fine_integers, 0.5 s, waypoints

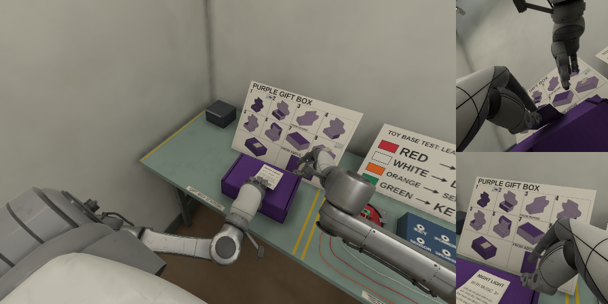R 609 86 146, 16 54 -83, 98 4 21, 11, tips 15 31 134, 16 69 136, 7 47 80, -11 44 71. L 503 158 119, 88 9 -47, -47 -2 -88, 0, tips 18 -45 134, 19 -57 135, 7 -48 67, -11 -46 60. Base. Head 33 46. Camera 122 44 659, 58 38 -72, 54 -84 0
60934,8605,14557,-18673,-20652,-7649,1055,1542,3136,13395,1633,6942,13577,674,4679,8048,-1108,4382,7115,50260,15784,11948,-15990,14803,-8643,0,1761,-4472,13380,1883,-5667,13502,726,-4840,6732,-1063,-4612,6049,0,0,0,5754,7964

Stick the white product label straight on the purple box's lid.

60723,14939,12794,-18671,-20663,-7640,1001,1532,3133,13391,1615,6936,13576,661,4688,8067,-1110,4382,7124,50218,15572,11945,-16155,14575,-8500,0,1760,-5362,13076,1993,-4779,13168,721,-4808,6804,-1060,-4565,6042,1,-1,3,5753,7964
